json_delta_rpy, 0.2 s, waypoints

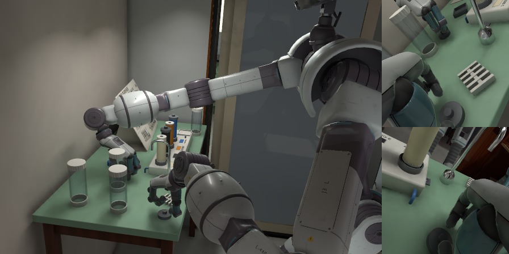R 745 -64 22, -4 1 -100, -96 27 4, 13, tips 24 35 133, 26 82 135, 9 54 92. L 531 137 26, 4 -2 -100, -86 50 -4, 29, tips 24 -24 133, 25 -92 135, 9 -54 93. Base. Camera 315 1028 663, 15 -93 -34, -98 -18 6

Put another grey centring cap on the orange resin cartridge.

{"right": {"position": {"x": 0.0, "y": -0.4, "z": -12.2}, "grip": 0.02, "thumb": {"thumb_x": 0.0, "thumb_y": 4.6, "thumb_z": 0.0}, "index": {"index_x": 0.5, "index_y": -5.7, "index_z": 0.0}, "middle": {"middle_x": 0.0, "middle_y": 0.1, "middle_z": -0.9}}, "left": {"position": {"x": 0.3, "y": 0.0, "z": 0.0}, "grip": 0.25, "thumb": {"thumb_x": 0.1, "thumb_y": 0.0, "thumb_z": -0.6}, "index": {"index_x": 0.2, "index_y": -0.3, "index_z": -0.2}, "middle": {"middle_x": 0.0, "middle_y": 0.0, "middle_z": 0.1}}, "base": {"forward": 0.1, "left": 0.1, "turn_left": 0.0}}
